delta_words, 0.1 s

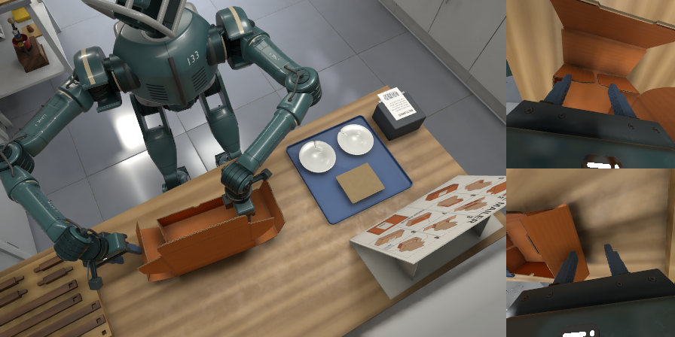R -373 1046 275, 30 95 12, -88 32 -34, 50. L -63 1039 402, 0 100 0, 35 0 -94, 69. Base. Camera 1121, -3 89 46, 100 3 0

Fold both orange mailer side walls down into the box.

R right 38 up 6 away 14 tipaway 2 tipright 5 open 1 L left 1 down 14 near 2 tipaway 0 open 1 B500500500
